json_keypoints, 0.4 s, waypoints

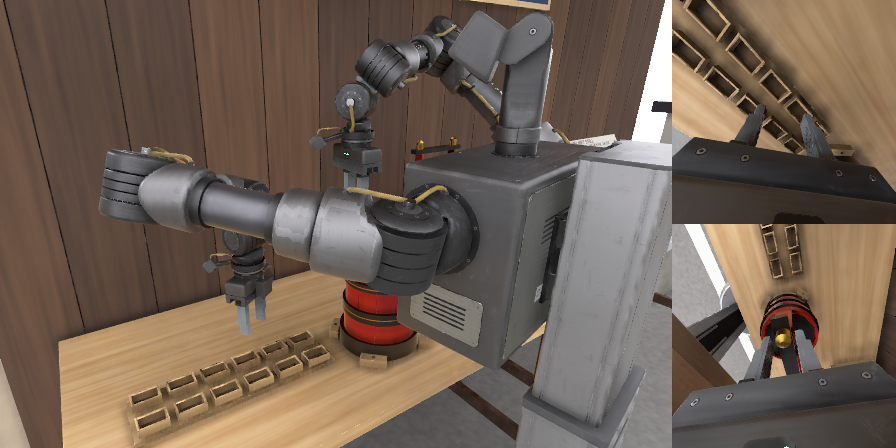R 358 38 367, 0 0 -100, 98 -19 0, 32. L 466 245 113, 0 0 -100, 41 -91 0, 50. Base. Camera -227 657 631, 68 -65 -35, -69 -72 0
{"right": {"points": [358.3, 37.8, 486.9, 332.7, 42.8, 367.0, 383.6, 33.0, 366.9]}, "left": {"points": [466.4, 245.6, 232.9, 480.5, 213.4, 112.9, 451.6, 277.2, 112.9]}, "base": [0.0, 0.0, 0.000]}

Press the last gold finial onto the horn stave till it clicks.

{"right": {"points": [357.5, 37.7, 504.2, 331.8, 42.6, 384.3, 382.7, 32.9, 384.2]}, "left": {"points": [466.0, 245.3, 233.1, 480.2, 213.2, 113.1, 451.3, 276.9, 113.0]}, "base": [0.1, 0.0, 0.000]}
